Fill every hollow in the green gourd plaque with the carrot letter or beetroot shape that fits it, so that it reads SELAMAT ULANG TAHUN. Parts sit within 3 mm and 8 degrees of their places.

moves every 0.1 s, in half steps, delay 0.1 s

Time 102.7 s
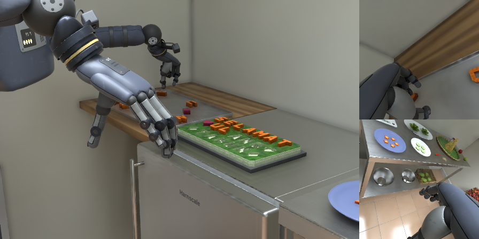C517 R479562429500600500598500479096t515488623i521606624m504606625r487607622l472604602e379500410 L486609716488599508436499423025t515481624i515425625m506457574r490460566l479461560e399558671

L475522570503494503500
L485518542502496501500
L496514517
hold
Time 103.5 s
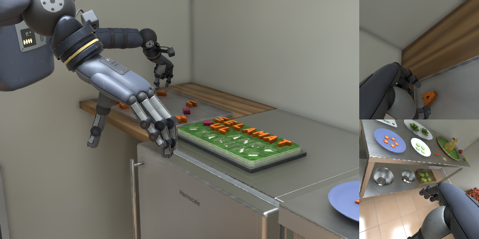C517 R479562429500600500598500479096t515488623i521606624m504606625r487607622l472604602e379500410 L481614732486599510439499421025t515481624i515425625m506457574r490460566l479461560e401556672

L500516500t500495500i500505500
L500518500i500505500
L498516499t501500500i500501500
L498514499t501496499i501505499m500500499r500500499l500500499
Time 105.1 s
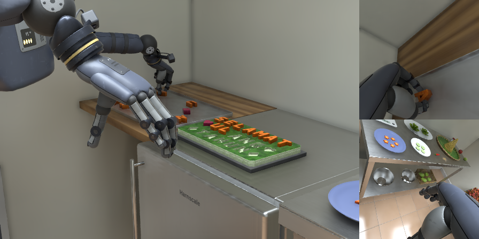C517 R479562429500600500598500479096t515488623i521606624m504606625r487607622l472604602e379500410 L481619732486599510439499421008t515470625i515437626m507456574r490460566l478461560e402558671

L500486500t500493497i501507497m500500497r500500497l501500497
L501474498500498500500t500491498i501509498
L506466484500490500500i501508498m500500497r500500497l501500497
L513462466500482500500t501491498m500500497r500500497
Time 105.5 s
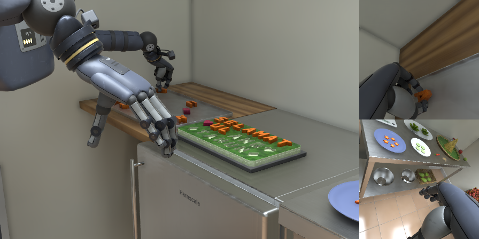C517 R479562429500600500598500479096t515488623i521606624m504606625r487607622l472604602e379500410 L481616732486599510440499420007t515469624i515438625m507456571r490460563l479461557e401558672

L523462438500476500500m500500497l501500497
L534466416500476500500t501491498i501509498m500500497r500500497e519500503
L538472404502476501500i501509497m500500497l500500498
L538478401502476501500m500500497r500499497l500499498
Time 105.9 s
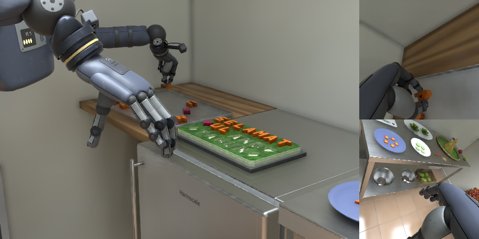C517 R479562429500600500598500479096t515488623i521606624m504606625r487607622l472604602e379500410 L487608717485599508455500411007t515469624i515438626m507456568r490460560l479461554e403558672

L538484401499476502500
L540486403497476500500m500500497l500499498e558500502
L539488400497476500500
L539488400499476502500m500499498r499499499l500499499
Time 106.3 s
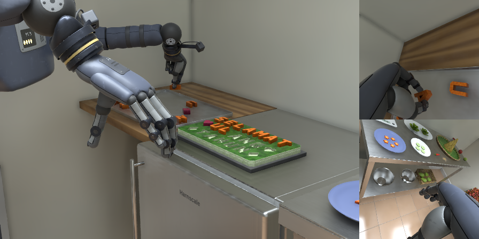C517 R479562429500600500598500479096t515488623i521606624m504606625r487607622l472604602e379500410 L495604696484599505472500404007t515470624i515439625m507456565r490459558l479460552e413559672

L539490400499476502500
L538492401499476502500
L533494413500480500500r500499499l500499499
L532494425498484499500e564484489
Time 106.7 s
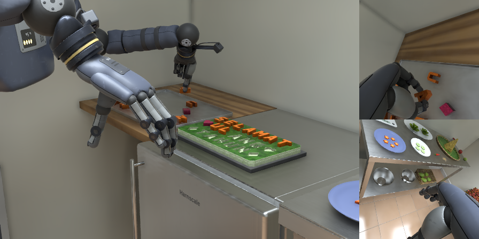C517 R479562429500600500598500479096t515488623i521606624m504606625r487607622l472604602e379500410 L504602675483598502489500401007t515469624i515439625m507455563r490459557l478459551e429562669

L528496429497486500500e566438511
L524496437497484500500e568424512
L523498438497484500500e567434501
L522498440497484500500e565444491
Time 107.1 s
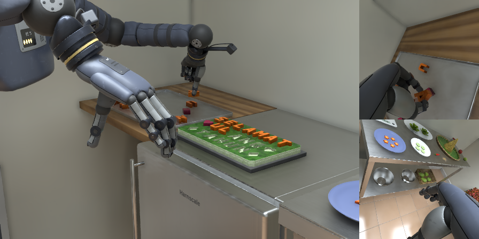C517 R479562429500600500598500479096t515488623i521606624m504606625r487607622l472604602e379500410 L510601660483599500501500400007t515469624i515439625m507455563r490458556l478458551e443554668

L524500437499484502500e568450481
L525500432500484500500e568458471
L527498427498482499500e566464464
L532500415497480500500e572468451
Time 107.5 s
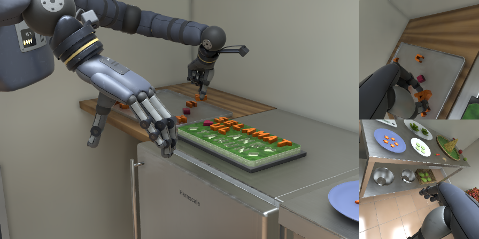C517 R479562429500600500598500479096t515488623i521606624m504606625r487607622l472604602e379500410 L515601646483598498513500401007t515469624i515439625m507455563r490458556l478458551e458543664

L537500406499478502500e578476435
L540500403500476500500e577482423
L539504400500476500500e569488417
L538506399500476500500e564492410
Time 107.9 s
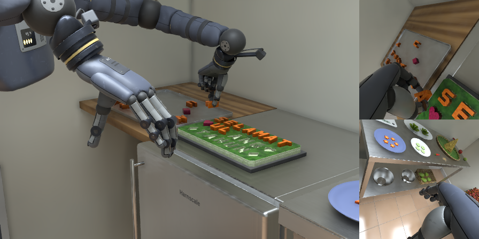C517 R479562429500600500598500479096t515488623i521606624m504606625r487607622l472604602e379500410 L524602625483598495530500405007t515469624i515439625m507455563r490458556l478458551e474538651

L536510400500476500500e554498407
L537514403500478500500e551494399
L534518406500478500500e543490395
L530522418498478499500e531492403
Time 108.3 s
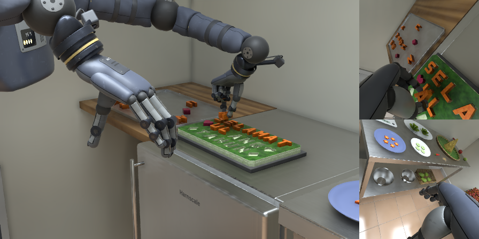C517 R479562429500600500598500479096t515488623i521606624m504606625r487607622l472604602e379500410 L532604604484598492547501412007t515469624i515439625m507455563r490458556l478458551e487536631

L523526438498482499500e520504417
L514524467498490499500
L505518488500496500500t502490498i501508498r500499499
hold
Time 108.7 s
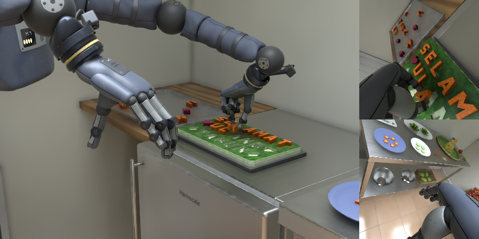C517 R479563428500600500598500479096t515488623i521606624m504606625r487607622l472604602e379500410 L537609592485598490556500417007t515469624i515439625m507455563r490458556l478458551e492537613

hold
hold
L500500500
L502510501500502500500
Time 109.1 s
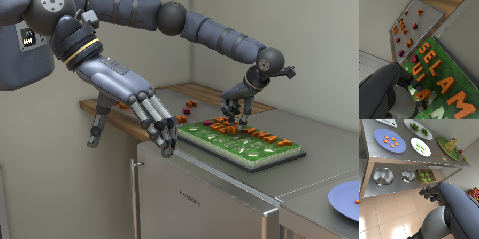C517 R479562429500600500598500479096t515488623i521606624m504606625r487607622l472604602e379500410 L537610592485598490556500417007t516469625i515438626m507455563r490457555l478458550e492537612

L502522501500504500500
L500522500
L498516499
hold
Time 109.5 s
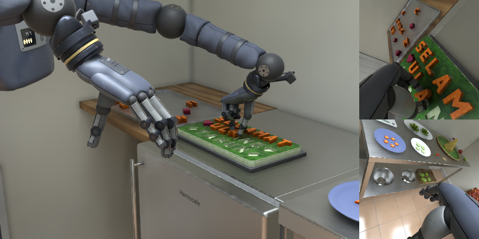C517 R479562429500600500598500479096t515488623i521606624m504606625r487607622l472604602e379500410 L537614592485598490555500416007t516469625i515438626m507455563r490457555l478458550e492539611

hold
hold
L502502501t500496499i501505499
Lt500499500i500501500
Lt500502500i500499500
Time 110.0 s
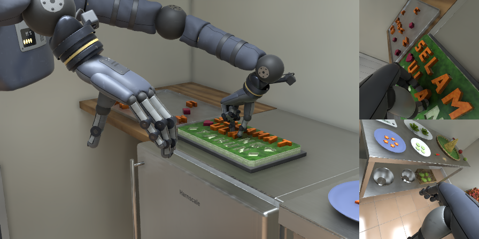C517 R479562429500600500598500479096t515488623i521606624m504606625r487607622l472604602e379500410 L537614592485598490555500416007t516469625i515438626m507455563r490457555l478458550e492540610

Lt500503500i499497500
L499498502t501504500i500496500
L499492502t500505500i500495500m500500502r500501502l500501501
L500478500t500503500m500499504r500502506l501502505
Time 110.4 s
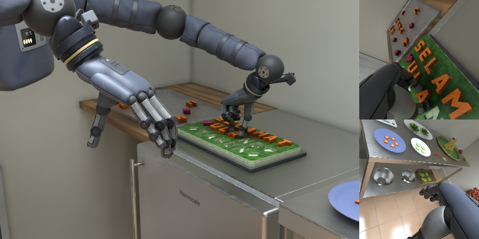C517 R479562428500600500598500479096t515488623i521606624m504606625r487607622l472604602e379500410 L537614592485598491555500416012t516472625i515434626m507455563r490457555l478458550e492540610

L496466505i500499500m500501507r500501504l500501504
L480464527501506498500m499500506r500503504l501502504e495470559
L463470557503510497500m499502507r500501505l500501504e490454590
L446480580503510497500m500501504l501501504e474458609
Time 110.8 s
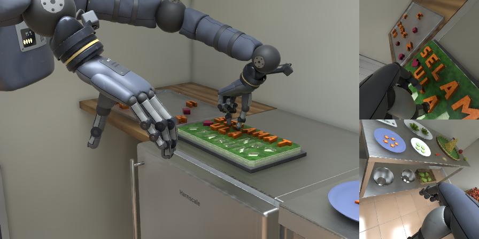C517 R479563428500600500598500479096t515488623i521606624m504606625r487607622l472604602e379500410 L534607596486599492552500415015t516474625i515432626m506456570r490460561l478461555e492536617

L439488592501510498500t500499500m500501503l500500503e462472611
L437492594500512497500r500500502e450480610
L436496592503512497500r500500501l500500501e444484602
L437496591503510497500e439484592
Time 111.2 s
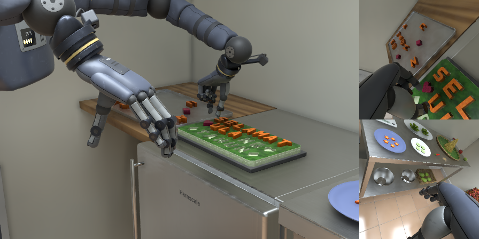C517 R479562429500600500598500479096t515488623i521606624m504606625r487607622l472604602e379500410 L521605616488599494545500411014t516474625i515432626m506457574r490460565l478461559e484529641

L437498591503510497500t499500500e433486587
L436500592503510497500e426486582
L436502592501512496500e422488575
L437502594501512496500
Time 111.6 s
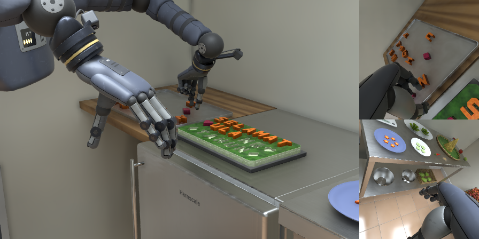C517 R479562429500600500598500479096t515488623i521606624m504606625r487607622l472604602e379500410 L507605636491600496538500408014t515474625i515432626m506457574r490460566l478461559e469526660

L437504594503510497500
L436506592503510497500
L439508592501512496500
L437508594501512496500
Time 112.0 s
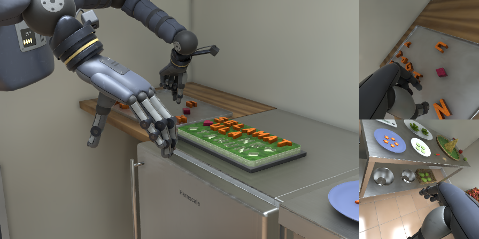C517 R479562429500600500598500479096t515488623i521606624m504606625r487607622l472604602e379500410 L493606656494600498530500405014t515474625i515432626m506457574r490460566l478461559e449523674

L437510594501510496500
L436514592502510494500
L438516589502510494500
L446520577503510497500
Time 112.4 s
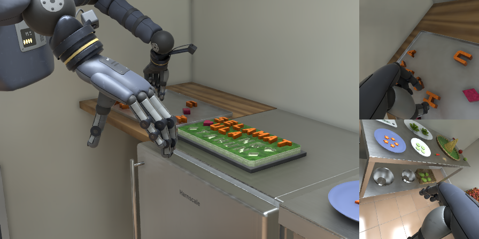C517 R479562429500600500598500479096t515488623i521606624m504606625r487607622l472604602e379500410 L479609676498600499522499402014t515474625i515432626m506457574r490460566l478461559e426521681

L457524563503508497500e444490505
L475520539500506497500e467498502
L492514516
L499508504
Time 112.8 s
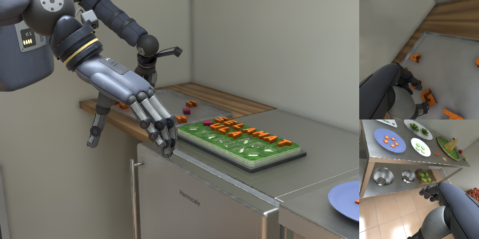C517 R479562429500600500598500479096t515488623i521606624m504606625r487607622l472604602e379500410 L471613687500600499517499401014t515474625i515432626m506457574r490460566l478461559e413518682

hold
hold
hold
L498504499t500507500i500494500
L498508499t500509500i500492500
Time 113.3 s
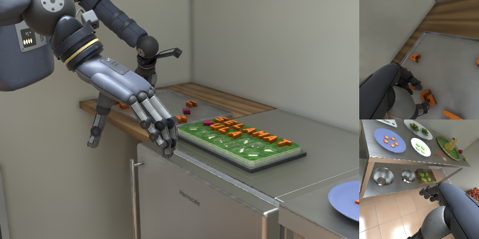C517 R479562429500600500598500479096t515488623i521606624m504606625r487607622l472604602e379500410 L471614687500600499517499401014t515474625i515432626m506457574r490460566l478461559e413518682

L500510500i500493499
L501510498
L500512500
L500514500
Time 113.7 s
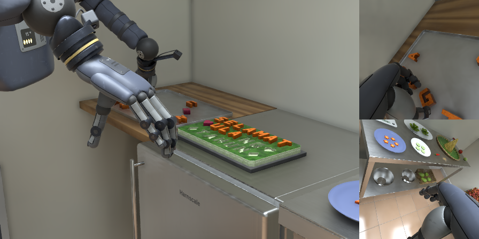C517 R479562429500600500598500479096t515488623i521606624m504606625r487607622l472604602e379500410 L471616687500600499517499401026t515482625i515425625m506457574r490460566l478461559e415518682

L500514500
L500512500
hold
L500502500
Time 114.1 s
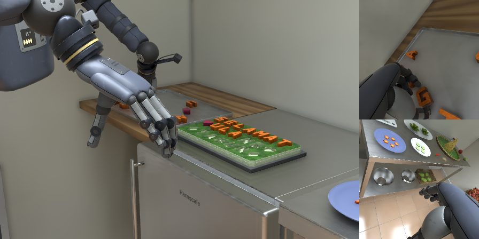C517 R479562429500600500598500479096t515488623i521606624m504606625r487607622l472604602e379500410 L471619687500600499517499401027t515482625i515424625m506457574r490460566l478461559e417519682

hold
hold
L500500500t500494500i500503501
L500502500t500493500i500504501
Lt500493500i500504500
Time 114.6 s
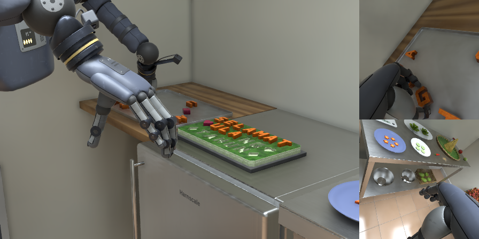C517 R479562429500600500598500479096t515488623i521606624m504606625r487607622l472604602e379500410 L471619687500600499517499401024t515480625i515425626m506457574r490460566l478461559e417519682

Lt500494500i500506500
Lt500499499i500502499
L500496500t500495499i500506499
L500486500t501491498i501510498m500500497r500500497l501500497
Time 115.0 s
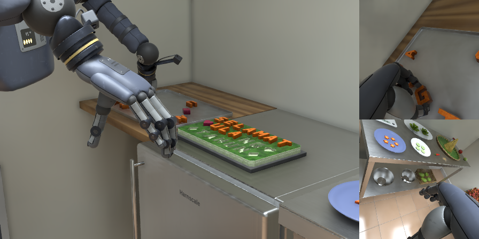C517 R479562429500600500598500479096t515488623i521606624m504606625r487607622l472604602e379500410 L471619687500600499517499401019t515476625i515428626m506457574r490460566l478461559e417519682

L501474498
L509464486501510498500m500500497r500500497
L520460470501520498500t501490498m500500497r500500497l501499497
L535464446500524500500m500500497r500500497
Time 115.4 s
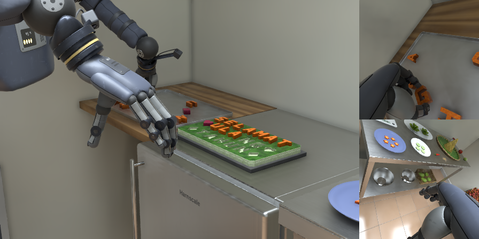C517 R479562429500600500598500479096t515488623i521606624m504606625r487607622l472604602e379500410 L472613685500600500512500401018t515476625i515429625m506457571r490460563l479461556e414518682

L549468426502524501500m500500497
L558472415500522500500t501491498m500500497r500500497l500500498
L559478414500522500500
L559482414499524502500m500500497r500499497l500500498
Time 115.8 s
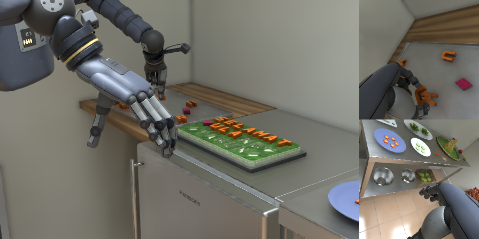C517 R479562429500600500598500479096t515488623i521606624m504606625r487607622l472604602e379500410 L483606670500600500494500400017t515475624i515429626m506457567r490460559l479460553e420519682

L557486412499524502500
L557488412500524500500
L559490411500524500500m500499498r499499499l500499499
L560490412498524499500
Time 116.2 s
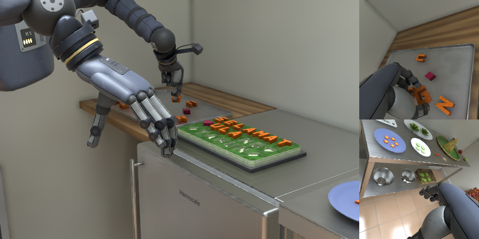C517 R479562429500600500598500479096t515488623i521606624m504606625r487607622l472604602e379500410 L496603651500600500476500403017t515475624i515429626m506457564r491459557l479460552e436522679

L559492414498522499500e580508463
L557492412500522500500m500499499r500498499l500499499e583502457
L557494412500524500500
L557496412500524500500
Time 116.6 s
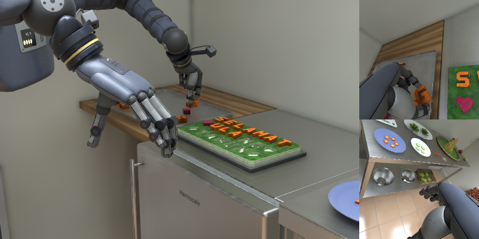C517 R479562429500600500598500479096t515488623i521606624m504606625r487607622l472604602e379500410 L510602632500600500460500408018t515475624i515429626m506455563r490458556l478459551e454524671

L559498411498524499500
L559498411498524499500
L557500412500524500500
L557502412500524500500
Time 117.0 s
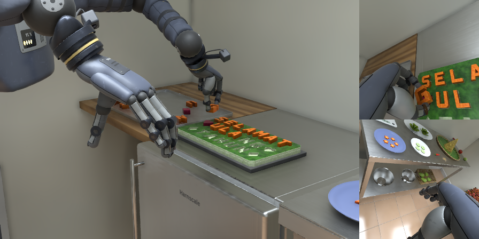C517 R479562429500600500598500479096t515488623i521606624m504606625r487607622l472604602e379500410 L523601613500600500444500417018t515475624i515429626m506455562r490457556l478458550e469526660

L559504411498524499500e554502433
L557506412498522499500
L559506414500522497500
L557512412501524498500
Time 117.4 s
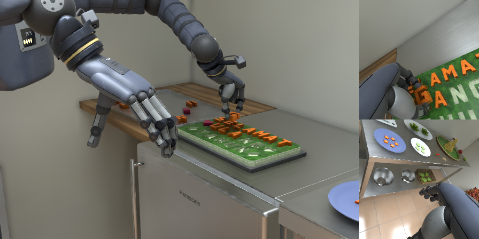C517 R479562429500600500598500479096t515488623i521606624m504606625r487607622l472604602e379500410 L536602594499600500431499428018t515475624i515429626m506455562r490457556l478458550e481527645

L555518416500524500500
L547526428498522499500e526510438
L538528445498520499500
L521522468
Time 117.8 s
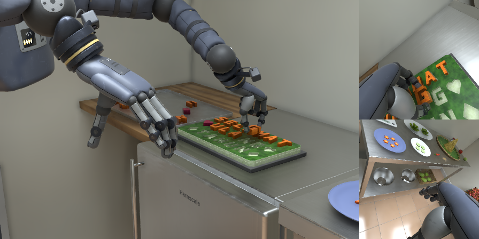C517 R479563428500600500598500479096t515488623i521606624m504606625r487607622l472604602e379500410 L547607577500600500419500441018t515475624i515429626m506455562r490457556l478458550e489530630

L507516488498504499500
L501508498
hold
hold
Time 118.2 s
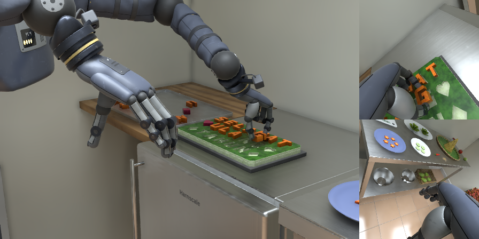C517 R479562429500600500598500479096t515488623i521606624m504606625r487607622l472604602e379500410 L549610574500600499417500444018t515475624i515429626m506455562r490457556l478458550e490532625

hold
L497508500
L494514498
L496516499
L500512500
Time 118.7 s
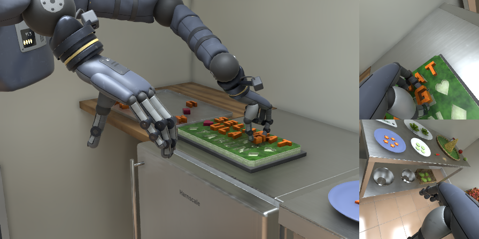C517 R479562428500600500598500479096t515488623i521606624m504606625r487607622l472604602e379500410 L549611574500600499417499444018t515475624i515429626m506455562r490457556l478458550e490533625

L500512500
L500510500
L499506502
hold
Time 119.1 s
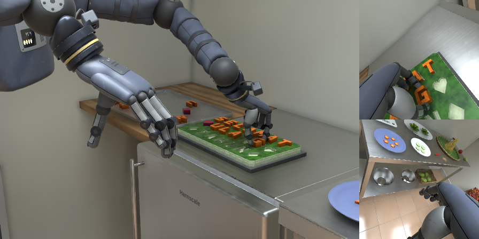C517 R479562428500600500598500479096t515488623i521606624m504606625r487607622l472604602e379500410 L549614574500600499417500444018t515475624i515429626m506455562r490457556l478458550e490534625

hold
L500500500
Lt500493499i501507499
Lt500498500i500502500
L500502500t500501500i500499500
Lt500502500i500498500
